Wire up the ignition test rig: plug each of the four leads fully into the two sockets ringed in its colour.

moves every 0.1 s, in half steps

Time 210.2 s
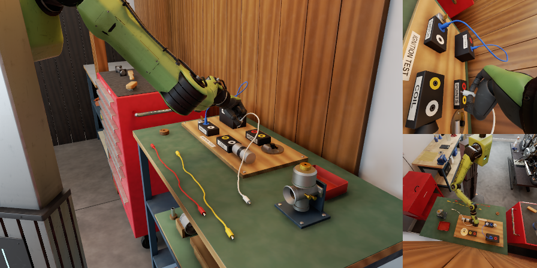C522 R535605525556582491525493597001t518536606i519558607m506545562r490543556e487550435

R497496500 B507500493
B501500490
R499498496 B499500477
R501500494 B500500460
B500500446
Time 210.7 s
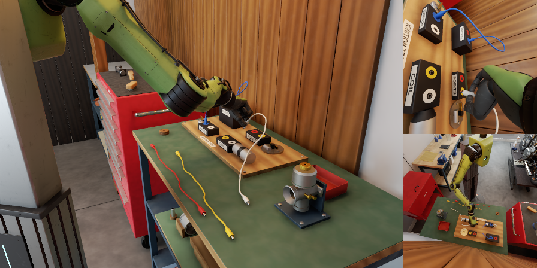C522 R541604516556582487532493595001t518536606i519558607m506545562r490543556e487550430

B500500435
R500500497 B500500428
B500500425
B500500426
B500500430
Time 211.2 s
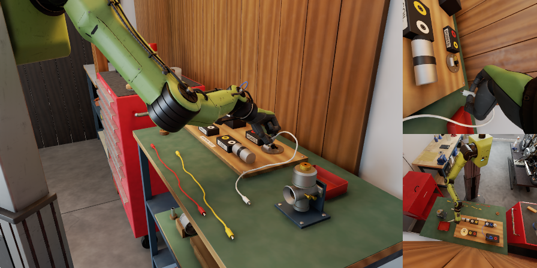C522 R556605474551582474554493584000t518536606i519558607m506545562r490543556e482549404

B500500436
B500500446
R501498502 B500500459
R500498503 B500500475
B500500490
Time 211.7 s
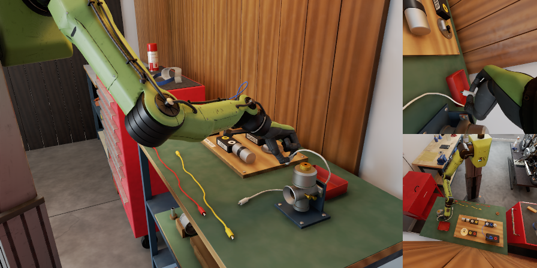C522 R560605443545582466568493573000t518536606i519558607m506545562r490543556e475549388

R499500506
hold
hold
hold
hold
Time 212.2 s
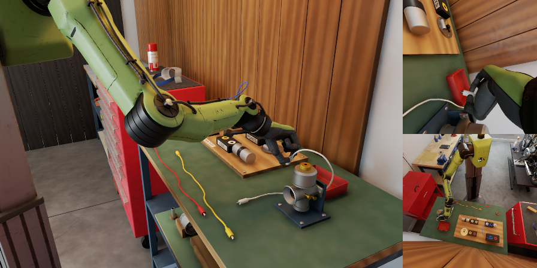C522 R560605444545582466568493573000t518536606i519558607m506545562r490543556e475550388

hold
R497498515499494498500
R491496530497486497500
R486494548498480494500
R482492559496476493500
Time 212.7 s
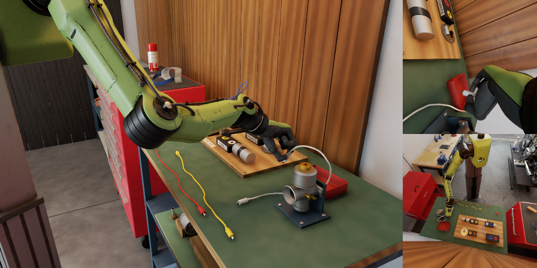C522 R559604449550581468562493578000t518536606i519558607m506545562r490543556e474552390

R476490574497470490500
R471492584495466488500
R464494592497466487500
R460494596497466487500
R454496595496466485500
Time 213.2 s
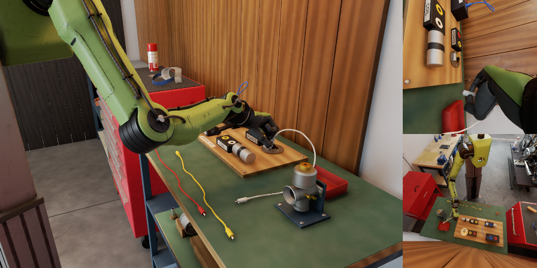C522 R552602471565574482536491593000t518536606i519558607m506545562r490543556e468560400

R450498593497468484500
R447500593497470484500
R444500593497472484500
R442504593497472484500
R439506589497472481500t501505498i500495498
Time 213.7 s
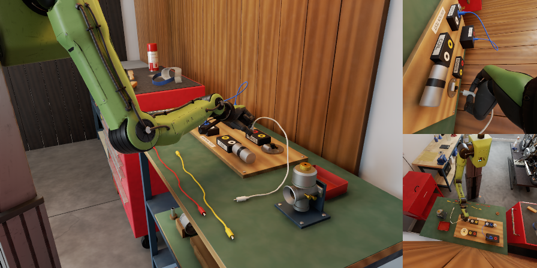C522 R540601496577564499509491599000t518536606i519558607m506545562r490543556e457568415

R437510586496474480500i500496498
R438516582495474478500i501495498
R449526563492478475500i501496498
R464534541491482476500
R480542517493488485500
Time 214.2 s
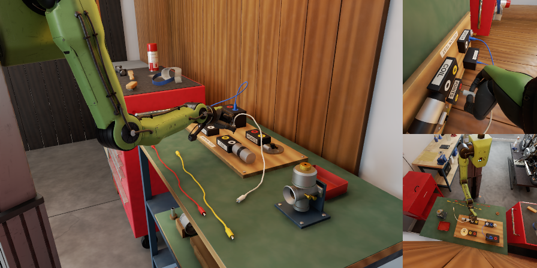C522 R527606515587547513486497599000t518537606i519559608m506545562r490543556e445571428

R493540504496494493500
R499526498497498497500
R498510501
hold
hold
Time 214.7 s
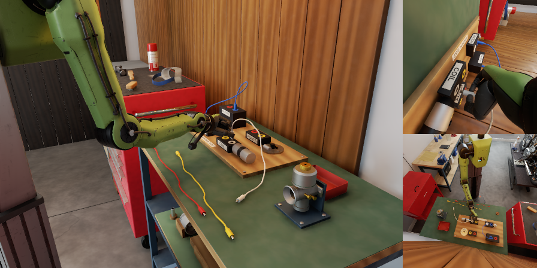C522 R526611516588544514484500599000t518537606i519559608m506545562r490543556e444571429

hold
hold
hold
R500504500503502503500
R502508499502502506500
R502510499501502504500
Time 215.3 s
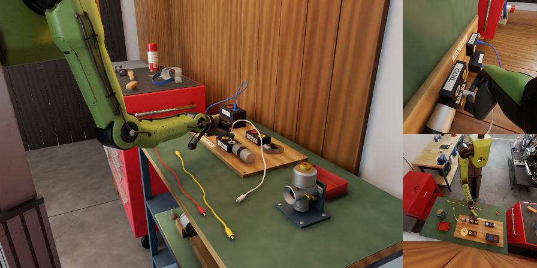C522 R526612515587546514485499599000t518537606i519559608m506545562r490543556e445571429

R500508500
R500508500
R500506500
R500508500
R500510500
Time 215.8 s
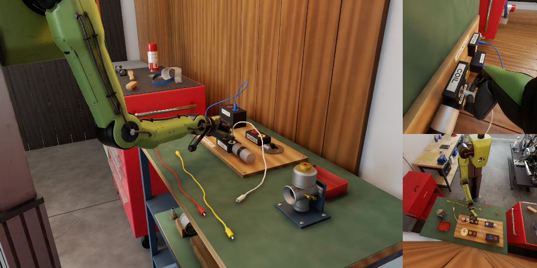C522 R526614515587547514485499599000t518537606i519559607m506545562r490543556e445571430

hold
R499506498i501495497
Rt502506497i501494496
Rt502507496i501493496
Rt502508496i501492496
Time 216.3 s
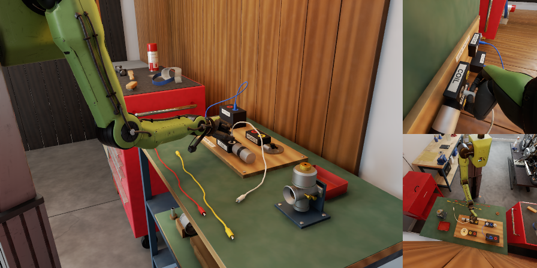C522 R526615515587547514485498599000t518537605i518558607m506545562r490543556e445571430

Rt502510495i502491495
Rt502513493i502487493m500500501
R500506500t503520487i504481487r500500501
R500510497t504522485i503478484
R501512494t505523484i499477482
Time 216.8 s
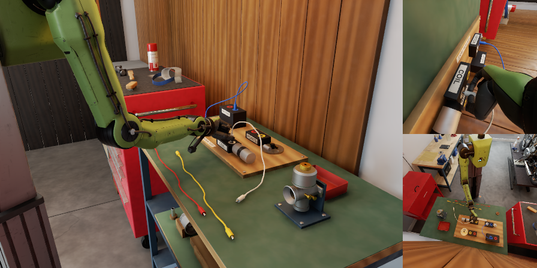C522 R526615515587547514485498599000t515538605i519559608m506545563r490543556e445571430

R502512496
R499514498i505478483m500500499r500500499
R499518498
R497522497
R499524496
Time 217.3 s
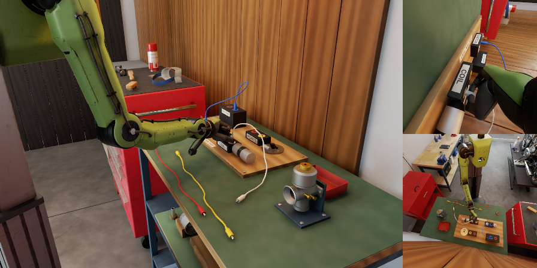C522 R526617515588546514485498599000t516538605i518559608m506545562r490543555e445571431

R497524497
R497528497
R498530494
R498532494
R498532494
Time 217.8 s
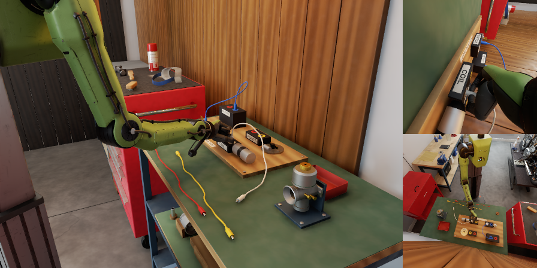C522 R526617515588545515485497599000t515538605i518559608m506545562r490543555e446571431

hold
R499524496
R499518496t505517490i504482489
R499512498t501506497i501493497
R500506500t500499500i500501500
R500500500t500498500i500502500
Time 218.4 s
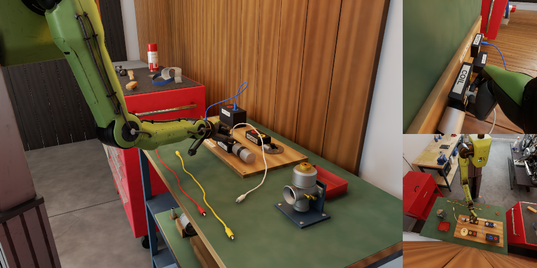C522 R526617515587547514485498599000t514537605i518559608m506545562r490543555e445571431

R503496500t501500500i500501500
R504492502t501499500i500501500
R503490503t500496502i499503500
Ri499504500
Rt499496501
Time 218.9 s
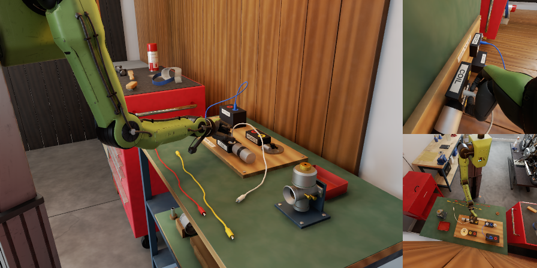C522 R526616516587547514485499599006t515533606i518563608m506545562r490543555e445571431

Rt501499499i500501500m500499503r500499503
Rt502499499m500499506r500499505
R496498498t502498500i500501500m500500507r500499506
R478486495500498500500m500500506r500499506
R455472493t501498501m500500505r500499505
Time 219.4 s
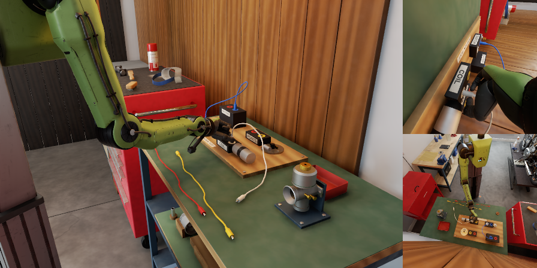C522 R525615515587547514485499599009t516530606i518565608m506545569r490541562e444571429

R437458490499498506500m500499504r500499504
R428452482499500511500t501499500m500499503
R444458458497506521500m500500502
R469472435493512526500m500500501
R503490419489518527500
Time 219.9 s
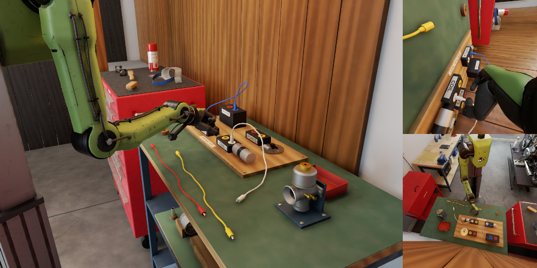C522 R510605507580558511487499599010t517529606i518565608m506544574r490540566e433573419

R526502416486522527500
R538508417484524524500
R537510422484526521500
R532512426485528520500
R528510433487530519500
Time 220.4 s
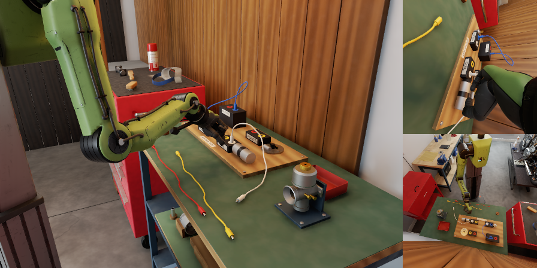C522 R517608485566574486508511599010t517529606i518565608m506543574r490540566e444570408

R521510441487528519500
R515510449488526517500
R510510458490522513500
R507508468492518509500
R504504483
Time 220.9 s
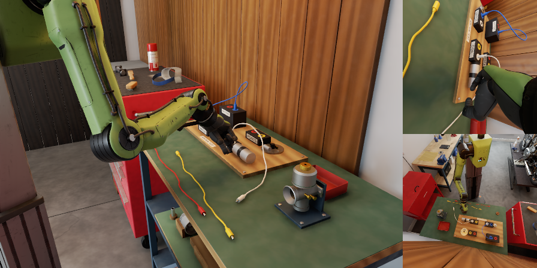C522 R520611472550580467527522594010t517529606i518565608m506543574r490540566e451568404

R501500494498504501500
hold
hold
hold
R500490500e500490500
R500474500e500474500
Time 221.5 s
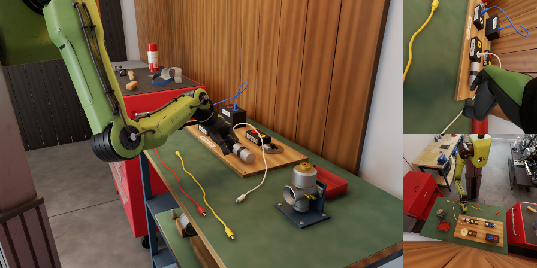C522 R520610471549580466528523593010t517529606i518565608m506543574r490540566e451567404

R500458500e500460500
R500456500e500456500
R500462500e500458500
R500478500e498474501
hold
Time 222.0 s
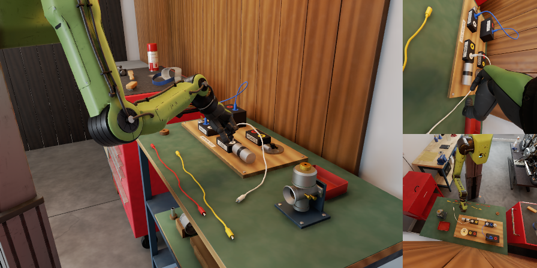C522 R520600471549580466528523593010t517529606i518565608m506543574r490540566e452557404

hold
hold
hold
B500500501
B500500511
B500500529
